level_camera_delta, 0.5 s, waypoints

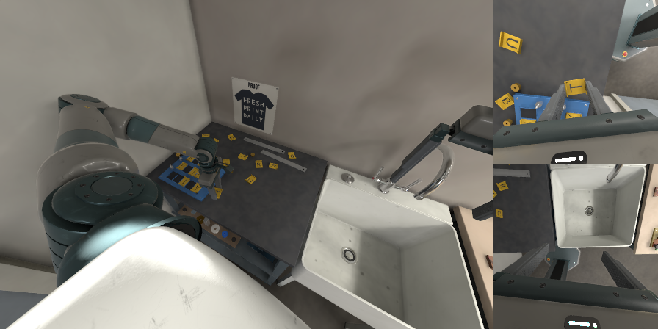R 391 294 183, 0 100 0, 78 0 -63, 128. L -138 641 405, 1 100 0, -24 0 -97, 48. Base. Head 39 48. Camera 709, 0 75 67, 100 0 0

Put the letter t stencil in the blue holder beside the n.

R500500501 L435497597501521500496 B500500500
